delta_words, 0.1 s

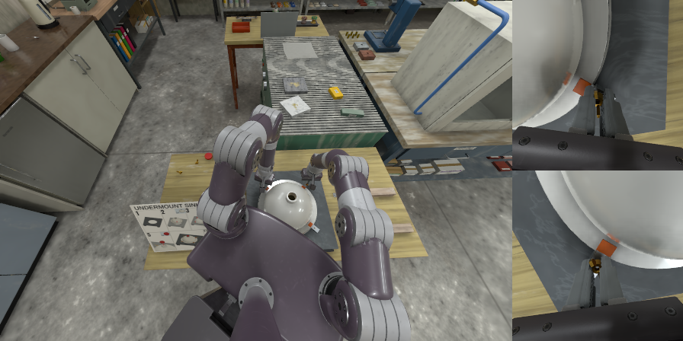R 281 862 411, 0 100 0, -100 0 2, 13. L 43 865 398, 0 100 0, -93 0 36, 13. Base. Head 34 60. Camera 941, 0 87 49, 100 0 0

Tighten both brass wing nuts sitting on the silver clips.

R near 2 cw 29 close 13 L right 2 away 2 cw 29 close 11 B500500500 E500500
